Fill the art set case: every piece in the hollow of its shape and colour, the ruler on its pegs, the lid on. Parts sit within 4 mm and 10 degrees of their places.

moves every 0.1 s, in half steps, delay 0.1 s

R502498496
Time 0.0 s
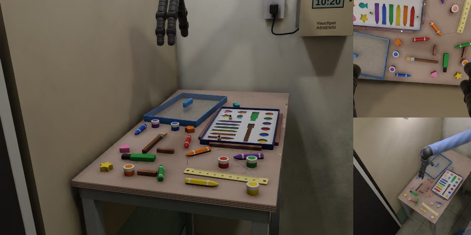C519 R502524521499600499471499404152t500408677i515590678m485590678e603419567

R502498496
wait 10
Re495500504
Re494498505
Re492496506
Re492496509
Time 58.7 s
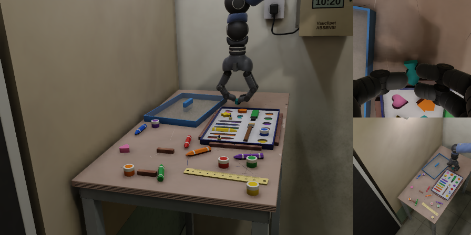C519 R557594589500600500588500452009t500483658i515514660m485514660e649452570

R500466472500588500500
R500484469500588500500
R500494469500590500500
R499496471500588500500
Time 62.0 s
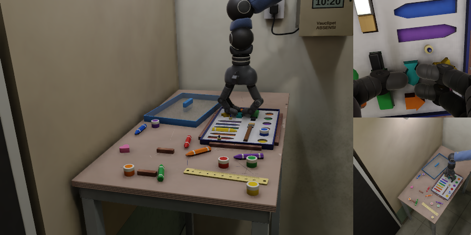C519 R555601562499600502412498547009t500483659i515514660m485514660e651462569

Rt500498500i500503500m500503500
Rt500497500i500503500m500503500
Rt500498500i500503500m500503500
Rm500502500
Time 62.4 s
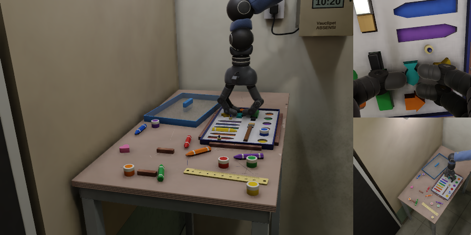C519 R555601562499600502412498547014t500480659i515517660m485517660e651462569

hold
R502488497
R500480496t500497500i500504500m500504500
R488470488500492500500t500494500i500506500m500506500
R473462479500482500500
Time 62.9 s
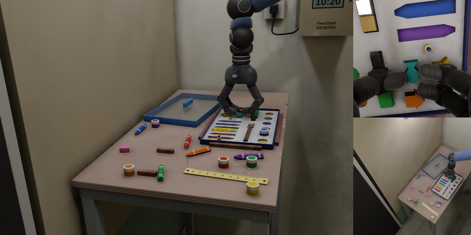C519 R554598562498600502411498546019t500479659i515520660m485520660e651461570

R451460466501468498500
R430466453501454498500e428496492
R412480440501442498500i500501500m500501500
R402490434500436500500
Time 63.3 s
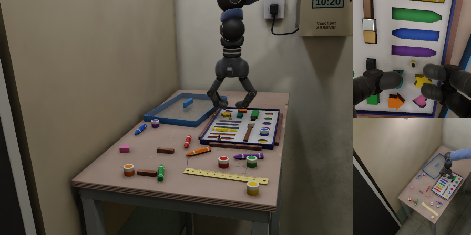C519 R542591554498600502402498519027t500474659i515524660m485524660e637460568

R397496431502434501500
R397496431502432501500e388506468
R398496430503432499500e387502463
R397496431502432501500e392504459
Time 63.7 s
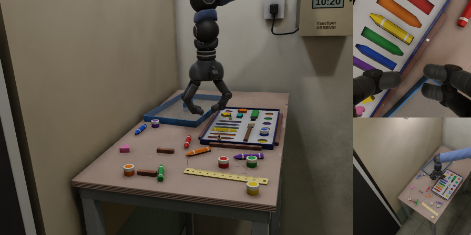C519 R518591539498600501406498467028t500474659i515524660m485524660e613461561

R399496431502434501500e397504455
R398496432502434501500e392500447
R398496432502432501500
R399498431502432501500
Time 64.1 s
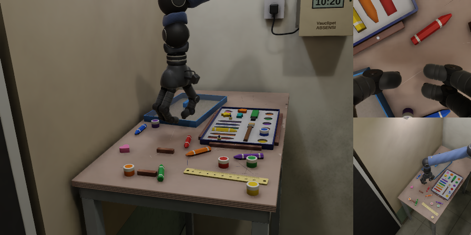C519 R495591524497600501434499424028t500474659i515524660m485524660e589461550

R397502431502432501500
R400510433503434502500e394502420
R410516439503442502500
R426518449502450501500
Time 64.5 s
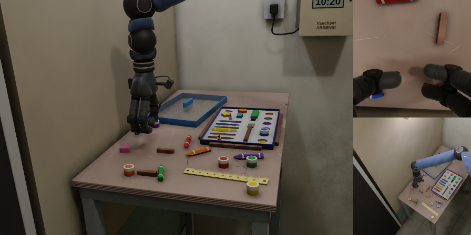C519 R472593509497600501480500402028t500474659i515524660m485524660e567460533

R448514462502462501500
R469508474501476503500
R485500486501488503500
R498498496
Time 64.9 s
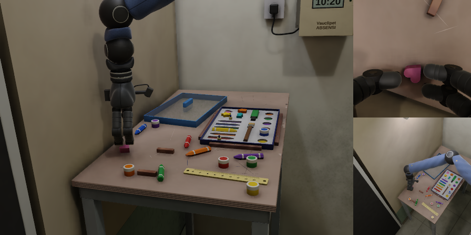C519 R461596502497600501505501400028t500474659i515524660m485524660e559462525

hold
hold
R501506498
R503514499
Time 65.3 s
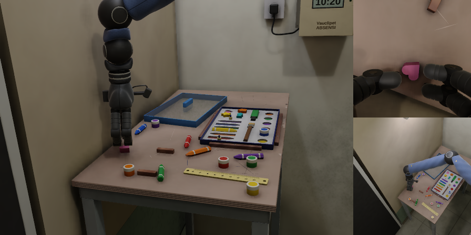C519 R461597502496600501506501400028t500474659i515524660m485524660e559462525

R503516499
R502512497
R502508497
R501504498502502501500t500505500i500496500m500496500
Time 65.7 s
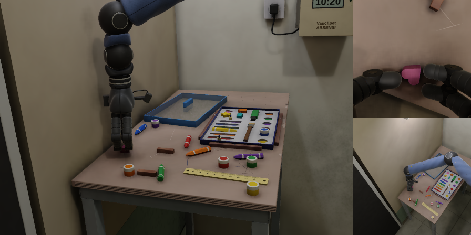C519 R461600502496600501506501400028t500474659i515524660m485524660e559464524

R501502498t500506500i500495500m500495500
R502500497500500500500i500495500m500495500
Rt500503500i500495500m500495500
Rt500500499i500499499m500499499
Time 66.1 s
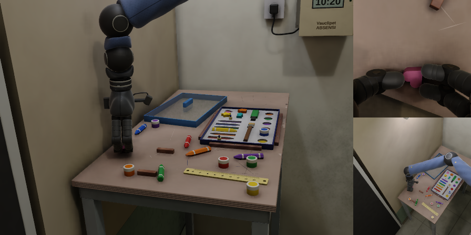C519 R461602502496600501505501400020t500478659i515521660m485521661e559465524

Rt500502497i500498498m500498498
Rt500504497i500497498m500497498
R503496499t500504497
R512490507t500505498i500496499m500496499
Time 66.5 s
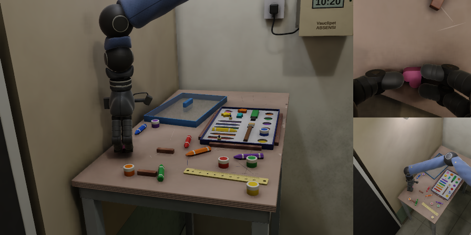C519 R461602502496600501505501400020t500477659i515520660m485520660e559465524

R526482518500498500500
R543472533500494500500e530480536
R557464548500492500500m500496498e545472550
R574456560498492499500e561470562
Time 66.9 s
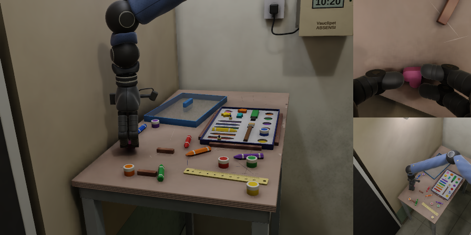C519 R468598508496600501508502400020t500477659i515520660m485520661e567460533

R583452568498492499500e572468566
R586466570498490499500e577474562
R586482570498490499500e577482555
R586494570499490497500
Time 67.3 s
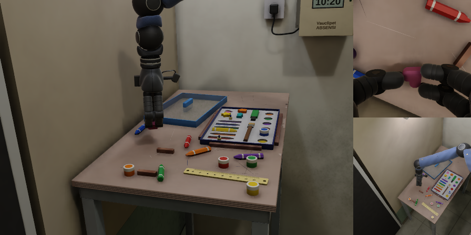C519 R486590524496600500515501401020t500477659i515520660m485520660e586453548

R583494571501490498500
R583496571500490500500
R586496570498490499500
R588498571499490497500e571494533
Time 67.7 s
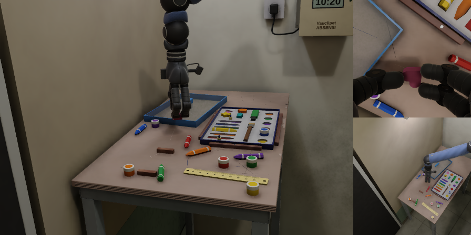C519 R505590540496600500523501403020t500477659i515520660m485520660e605451559

R586498570501490498500e573492530
R585496569500490500500e576496529
R584498571498490499500e574492523
R586510570498490499500
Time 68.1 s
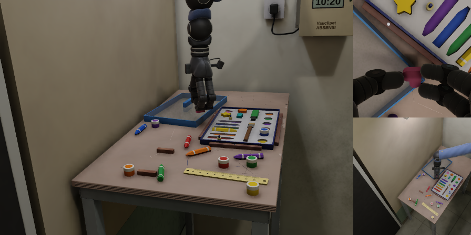C519 R524590557496600499531500405020t500477659i515520660m485520660e623448565

R585522569501490498500
R575526561501492498500
R563520551500494500500
R546512537500496500500
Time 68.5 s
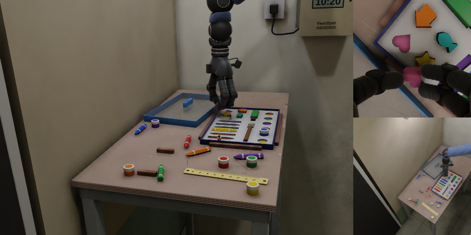C519 R541595572497600499537500407020t500477659i515520660m485520660e637450569

R531506523500496500500
R515500509
hold
hold
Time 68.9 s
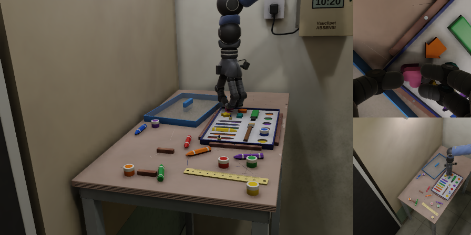C519 R546597576497600498540499408020t500477659i515520660m485520660e640450569

hold
R501500498
R500504500500496500500
R499504502
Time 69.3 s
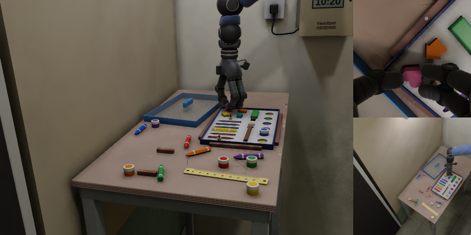C519 R546598577497600498541499409020t500477659i515520660m485520660e639450569

R499504502500496500500
R500504500e486498496
R501504498502500501500e485502498
R499502497
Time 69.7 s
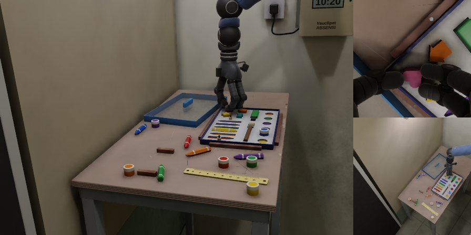C519 R546599577497600498542500409020t500477659i515520660m485520660e638450569

R502504497t500504498i500497499m500497499
R501500498t500501500i500499500m500499500
R501500498t500499500i500501500m500501500
Rt500497500i500502500m500502500
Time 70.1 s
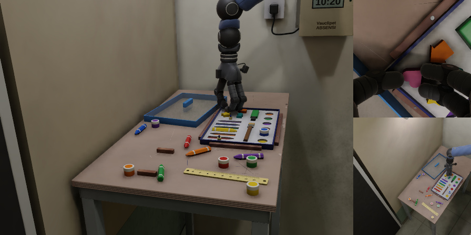C519 R546601577497600499542500409020t500477659i515520660m485520661e637451569

Rt500496500i500504500m500504500
Rm500504500
Rt500499500
R502494497
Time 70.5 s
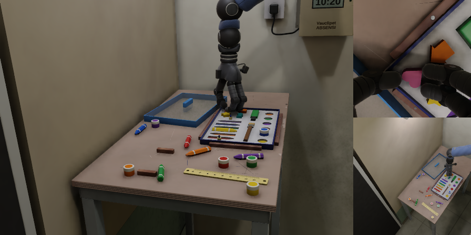C519 R546601577497600499542500409027t500474659i515524660m485524661e637451569

R502488497
R499480497i500501500
R488470493500498500500
R475462487500496500500
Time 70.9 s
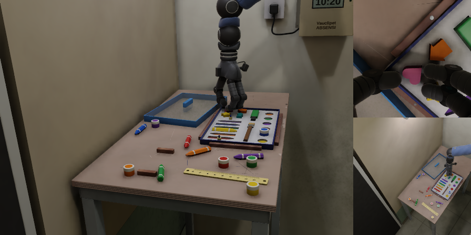C519 R545597577497600499542500409028t500474659i515525660m485524661e638450569

R453460477502494501500
R436464471504490500500
R420478466506488501500
R408492459505488503500e411498477
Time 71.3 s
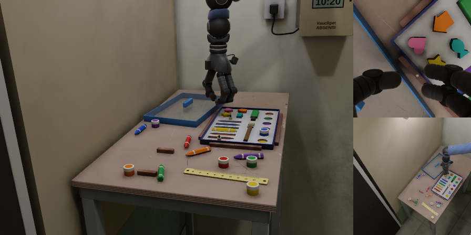C519 R531591571496600501549503413028t500474659i515525660m485525661e628448567

R405498457505486503500e400502473
R404496459506486501500
R405494460506488501500
R404496459505486503500
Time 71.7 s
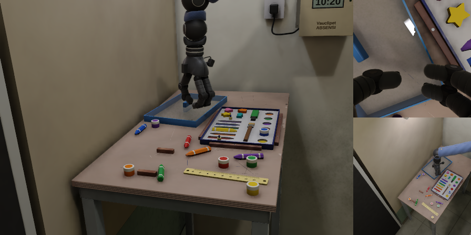C519 R509591563495600504557506418028t500474659i515525660m485525661e608448560

R405496457505486503500
R408498459505486503500
R415506463505488503500e415512452
R428514469505490503500e427518454
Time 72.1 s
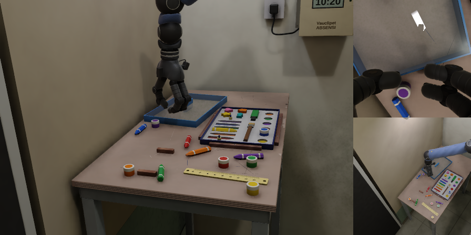C519 R488592554493600506565509425028t500474659i515525660m485525661e589450550

R449512476505494503500
R470508484503496502500
R488500493
hold
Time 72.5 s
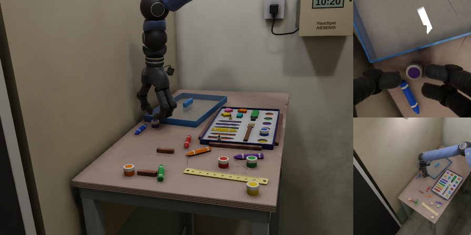C519 R480595551492599508568512427028t500474659i515525660m485525661e582452546

R502496497
hold
hold
hold
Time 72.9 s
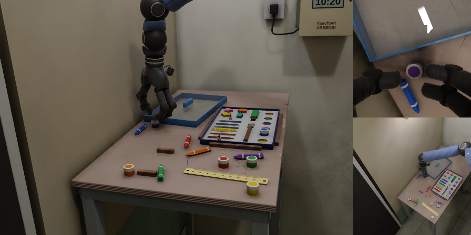C519 R480594551492599508568512427028t500474659i515525660m485525661e581452546

R501504498
R502510501
R503518499
R501520498
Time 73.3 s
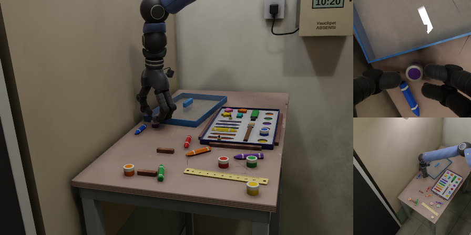C519 R480597551492599508568512427028t500474659i515525660m485525661e581454545

R502520497
R502514497t500505500i500495500m500495500
R503508499m500494500
Rt500505500i500495500
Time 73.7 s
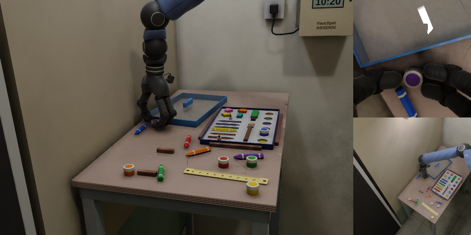C519 R480601551492599508568512428024t500476659i515523660m485522661e580456544

R501498498t500503500i500495500m500494500
Rt500498499i500499499m500499499
Rt500500498i500498498m500498498
Rt500502498i500497498m500497498
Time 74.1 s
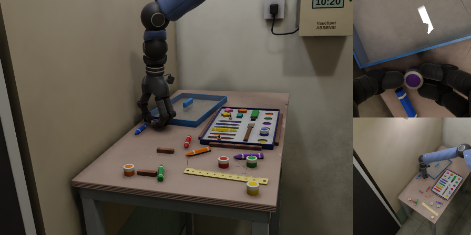C519 R480602551492599508568512427020t500477658i515520660m485519660e580457544

R502494497t500505498m500497498
R502488497
R504482498i500496499m500496499
R516472496500504500500
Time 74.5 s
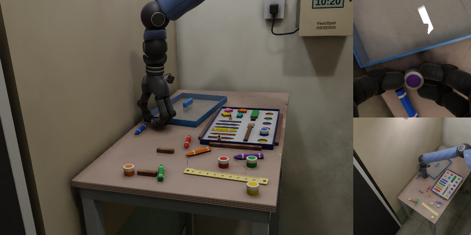C519 R480600551492599508568512427018t500479658i515520660m485518660e581456545

R536464494500510500500
R561456492500518500500i500496498m500496498
R582452488498526499500e556474538
R600466485498534499500
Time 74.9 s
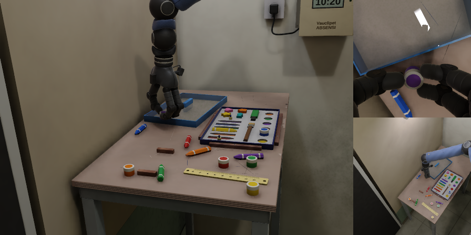C519 R492592550492599509557512419017t500479658i515519660m485518660e592450553

R614484484499538497500
R621494484498538496500
R620496483497538498500e580506534
R620498483498540499500e584500531
